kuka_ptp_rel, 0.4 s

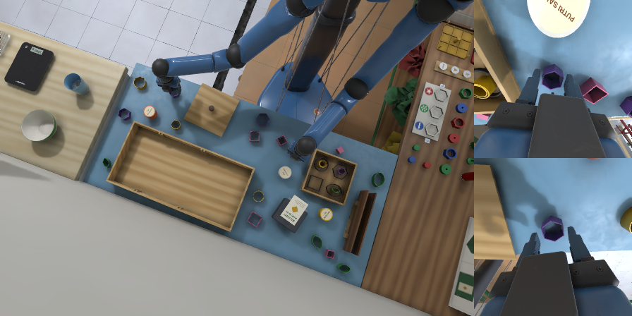R joints 75 31 70 0 -101 -66, 222 -734 53, 0 0 -100, -15 -99 0, 55. L joints -39 33 62 0 -95 4, 506 -128 28, 0 0 -100, -57 -82 0, 48. Torso joints 731. Base. Camera 739 -398 1371, -15 -1 -99, -5 100 0

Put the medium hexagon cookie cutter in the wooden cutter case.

L: PTP_REL {A1 -0.13, A2 -0.16, A3 -0.31, A4 -0.33, A5 0.80, A6 0.10}
L: GRIP(8.0)
